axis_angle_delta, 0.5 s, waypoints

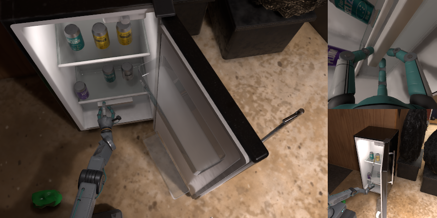R 247 813 177, 3 98 -21, 0 -21 -98, 28, tips 0 -31 147, 17 10 146, -13 8 147. Camera 385 116 1837, 11 35 -93, 98 -18 5

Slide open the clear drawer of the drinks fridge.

position: 0.0 -0.1 -0.1; gripper: 0.7; thumb: 0.0 0.0 0.0; index: -0.7 -0.4 0.0; middle: 0.9 -0.6 -0.1
